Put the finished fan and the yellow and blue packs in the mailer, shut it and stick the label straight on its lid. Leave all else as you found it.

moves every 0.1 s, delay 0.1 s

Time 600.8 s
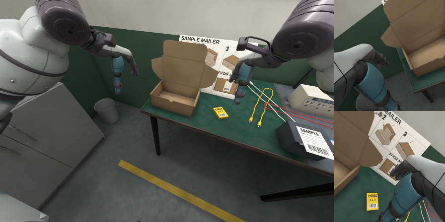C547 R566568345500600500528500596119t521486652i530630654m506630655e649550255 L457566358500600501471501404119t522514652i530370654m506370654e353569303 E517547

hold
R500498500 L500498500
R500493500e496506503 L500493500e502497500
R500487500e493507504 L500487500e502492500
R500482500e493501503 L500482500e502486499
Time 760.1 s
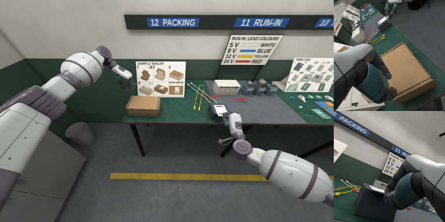C546 R595642378503554584523418552000t522547653i526565655m508554584e657596234 L429619425499600500400499506013t522466654i523419655m508446593e388568322 E500546

R499498500501500500500
R499490499502500500500t501514495m500501497
R499483499503499500500
R499478498504499500500
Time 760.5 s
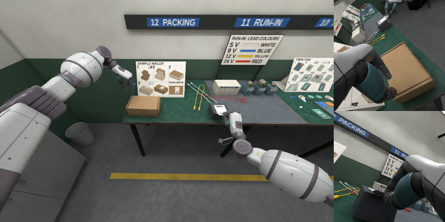C546 R595639378503552585522417550000t522549652i527563655m509555580e657596234 L429619425499600500400499506013t522466654i523419655m508446593e388567321 E500546

R500476499505500500500
R500475500506500500500
R498472500507500500500e503494502
R495468501508500500500e502495504
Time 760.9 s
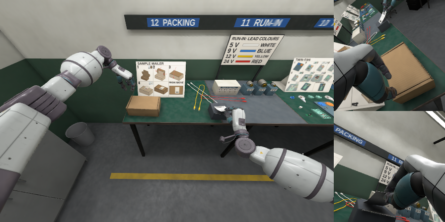C546 R595626377503544590522412542000t522549652i527563655m509555579e659592233 L429619425500600500400499506013t522466654i523419655m508446593e388567321 E500546

R482472504507500500500e495508507
R464483508504500500500e484526514
R452494510502501500500e475539519
R446498511e470543523
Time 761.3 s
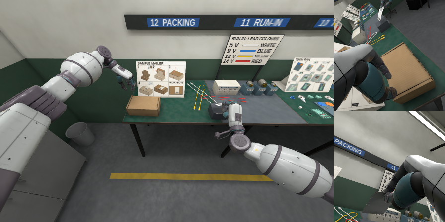C546 R582617381503538592523410536000t522549652i527563655m509555579e653602239 L429619425499600500400499506013t522466654i523419655m508446593e388568322 E500546

R445500511t503513496e467541524
R445501511e465539525
R445500511e462535526
R445501511e460533526
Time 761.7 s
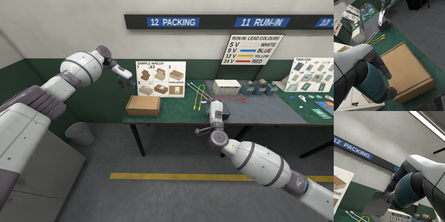C546 R557617385504538592523410536000t522549652i527563655m509555579e638619250 L429618424499600500400499506013t522466654i523419655m508446593e388567321 E500546

R446501511500500499500e459530526
R446501511e457527526
R445500511500500500500e456524526
R446500511e454521525
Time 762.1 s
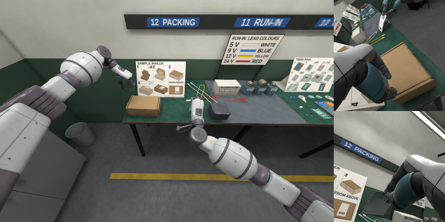C546 R537617390505538593522409536000t522549652i527563655m509555579e624629258 L429618424499600500400499506013t522466654i523419655m508446593e388568321 E500546

R446501511e453519524
R445501511e453516524
R445501511e452514523
R446501511500500500500e451511522
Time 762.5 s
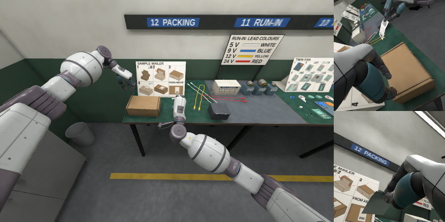C546 R513618395505538592522409536000t522549652i527563655m509555579e603637269 L429619425499600500400499506013t522466654i523419655m508446593e388567321 E500546

R446500511e450508521
R446501510500500500500e450505520
R446500511e450503519
R445500511500500500500t504513495e450501518
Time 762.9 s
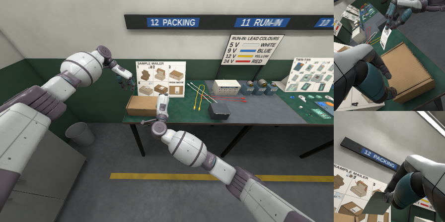C546 R486618400506538592523409535000t522549652i527563655m509555579e576641281 L429619425499600500400499506013t522466654i523419655m508446593e388567321 E500546

R446500510e450498517
R449501510e452496515
R457500509e460495513
R468501506e470496509
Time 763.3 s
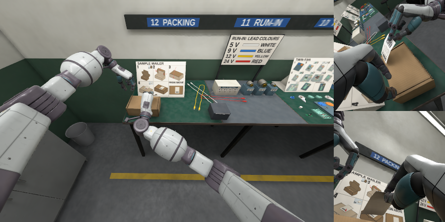C546 R464618404506537593523409535000t522549652i527563655m509555579e555640287 L429619425499600500400499506013t522466654i523419655m508446593e388567321 E500546

R482500504e482497505
R493499501e493498502 L501499500
Re499499501
hold
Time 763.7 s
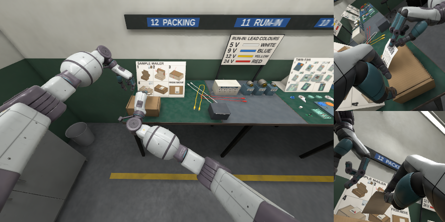C546 R459618405506538592523409535000t522549652i527563655m509555579e550639288 L429619425499600500400499506013t522466654i523419655m508446593e388567321 E500546

hold
R499506501500503500500 L508503500
R498512501500506500500 L517507501
R497515501500507500500 L528511502
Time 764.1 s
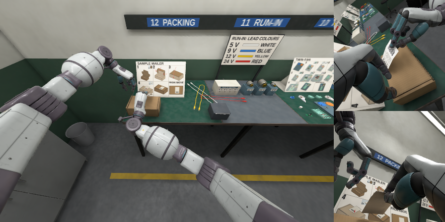C546 R459620406510538592524409534000t522549652i527563655m509555579e548639288 L433620425499600500400499506013t522466654i523419655m508446593e390569322 E500546

R497514501500506500500 L536513503
R497514498498505501500t505513496 L542515503e517507507
R498514495496503501500 L544516503e519506507
R499513494495501501500 L539517502e519508506
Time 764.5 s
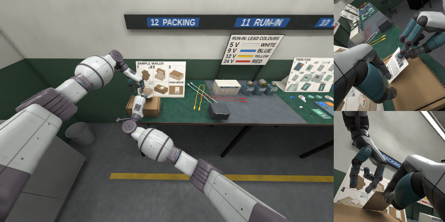C546 R458626405516540591527410534000t522549652i527563655m509555579e542640286 L447626426499600500400499506013t522466654i523419655m508446593e395571324 E500546

R499512494494501501500 L531519502e517510505
R499513494494500501500 L518520501e511510502
R498510495495500500500 L507519501
R499505497497500500500 L501516500
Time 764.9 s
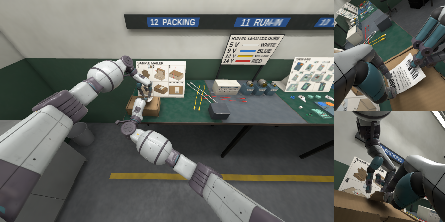C546 R458632402516547587529414541000t523549652i527563655m509555579e540642283 L458634426499600500400499506013t522466654i523419655m508446593e402575326 E500546

R499502498 L500515499
L500508500
L500507500
hold
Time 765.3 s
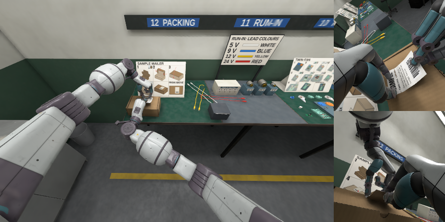C545 R458633402516548586529414543000t523549652i527563655m509555579e540642283 L459637427500600500400500506013t522466654i523420654m508446593e404577327 E500546

Li499498501
Rt503510497i500489496 Lt499499500i499497501
Rt501503499i500496499 Lt499498499
Rt500499500i501500500
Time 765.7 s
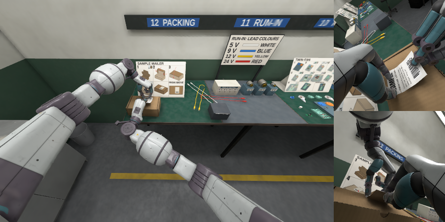C545 R458633402516548586529414543000t522548652i526564655m509555579e540642283 L459637427500600500400500506013t521466654i523420655m508446593e404577326 E500546

Ri501501500 Li499496501
Ri500503500
Rt501500499i500503500 Lt500501501i499495501
Rt501498500i500510502 Li499494501
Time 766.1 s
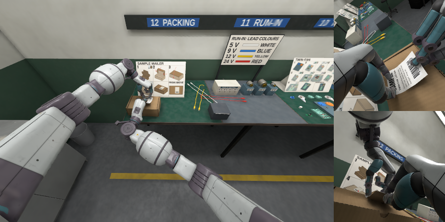C545 R458632402516548586529414543000t522546653i527563655m509555579e540642283 L459637427500600500400500506011t521464653i523421655m508446593e404577326 E500546

Rt500493500i498514500m500499504
Rt500490500i497519499m500499508 Lt501502500i499494501
Rt500489500i497511499m500498509 Li499494501
Rt500492500i498504500m499500508 Li499493501
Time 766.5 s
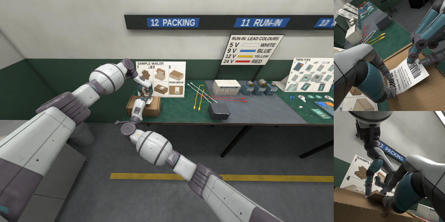C545 R458632402516548586529414543007t521538653i525577654m509554585e540642283 L459637427500600500400500506011t521464653i523420654m508446593e404577326 E500546

Rm499501506
Rm500500503 Lt500502500
Ri500499500m500500502 Li498492501
Rt501501501m500500501
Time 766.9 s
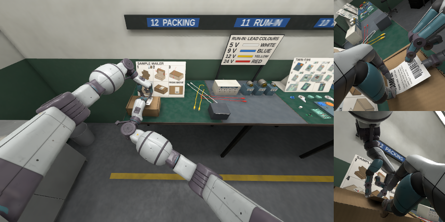C545 R458632402516548586529414543013t521532653i524578655m509554592e540642283 L459637427500600500400500506012t521465653i523420654m508446593e404577326 E500546

Lt500502501
Rt502502501 Lt500499500i499498501m500500499
Rt502502500 Lt500495499i500504499m500500497
Rt502502500 Lt501493499i501506499m500501496
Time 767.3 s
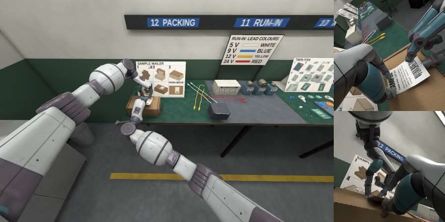C545 R458632402516548586528414543012t521534654i524578655m508554593e540642283 L459637427500600500400500506012t521465653i523420654m509446593e404577326 E500546

Rt502502500 Lm500500496
Rt501502500 Lt500497500i500503500m500500496
L497506500t500501500i500501500m500500496
Rt500501500 Lm500500496
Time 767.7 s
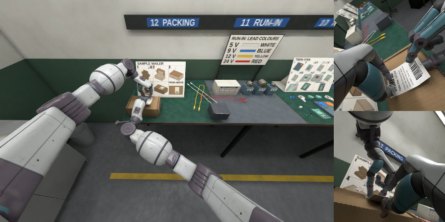C545 R457632402516548586529414543009t522536653i524578655m508554593e540642283 L459637427500600500400500506004t522459652i524423654m509446588e404577326 E500546

Lt500503500i500499500
Lt500503501m500500499
R499502501 Li500499501m500500502
R499502502 Lt500503501i500499501m500500503
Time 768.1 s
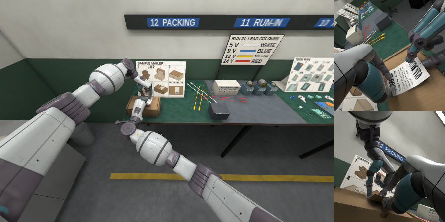C545 R457632402516548586529414543009t522537653i524578655m508554593e540642283 L459637427500600500400500506007t522461652i524422654m509446585e404577326 E500546

Li500498501m500500504
Lm500500503
Lm500500503
hold
Rt501499500
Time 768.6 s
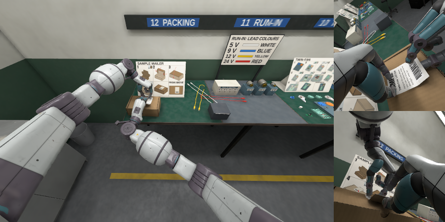C545 R457633402516548586529414543009t521537653i524578655m508554593e540642283 L459637427500600500400500506009t522463653i524421654m509446590e404577326 E500546

R499501500 Lm500500501
R499501499
R499501499t501499499
R500501499 Lm500500501
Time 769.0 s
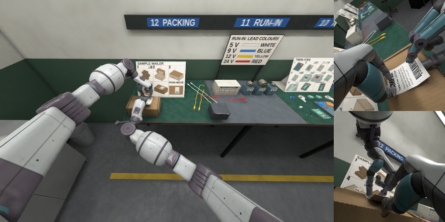C545 R457633402516548586529414543009t521536653i524578655m508554593e540642283 L459637427500600500400500506009t522463653i524421654m509446591e404577326 E500546

R500501498
R499500497 Lt499502500
R499500496
R498500496t499501500
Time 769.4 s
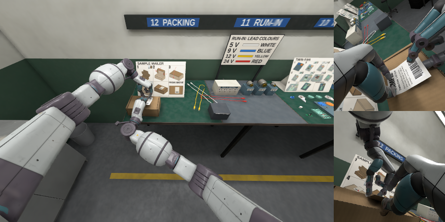C546 R458633401516548586529414543011t522535653i524578655m508554593e540643282 L459637427500600500400500506009t522463653i524421654m509446591e404577326 E500546

R498500495t499502500
R499499495
R500500497t500502501
R500501498t500502501
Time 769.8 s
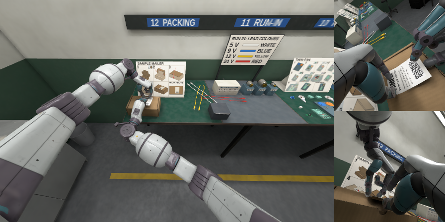C545 R457633399516548586529414543009t522536653i524578655m508554593e540643281 L459637427500600500400500506010t521464653i524421654m509446592e404577326 E500546

R500502498t500502500
R500501497
R500501497
R499501496e502500500
